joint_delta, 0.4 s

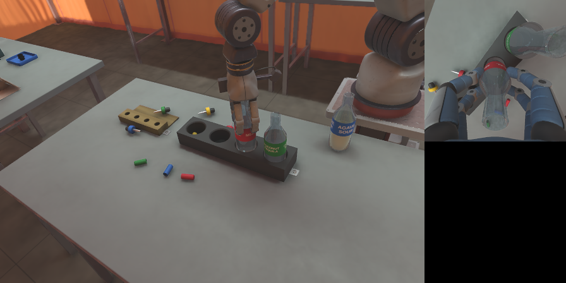R joints 40 17 125 0 38 -80, 620 -273 122, 0 0 -100, 77 64 0, 36, tips 19 -26 146, 18 27 146, -18 25 145, -18 -25 145. Torso joints 372. Base. Camera 1123 28 582, -58 -48 -66, -54 83 -13

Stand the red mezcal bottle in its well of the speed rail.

R500519508500473500486t499531486i502456476m502459479r502541479
